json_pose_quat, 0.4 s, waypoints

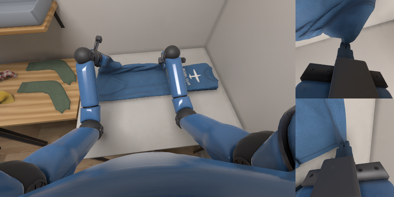R 695 -178 841, 52 0 -86, 86 0 52, 4. L 700 161 920, 66 -24 -71, 53 82 21, 3. Base. Camera 96 -7 1483, 48 -5 -87, -11 -99 0
{"right": {"position": [0.695, -0.178, 0.841], "rotation": [0.188, 0.680, 0.683, 0.190], "gripper": 0.004}, "left": {"position": [0.700, 0.161, 0.920], "rotation": [0.378, 0.297, 0.877, -0.009], "gripper": 0.003}, "base": [0.000, 0.000, 0.000]}

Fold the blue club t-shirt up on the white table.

{"right": {"position": [0.670, -0.180, 0.841], "rotation": [0.234, 0.665, 0.670, 0.232], "gripper": 0.001}, "left": {"position": [0.620, 0.160, 0.910], "rotation": [0.399, 0.296, 0.868, -0.001], "gripper": 0.000}}
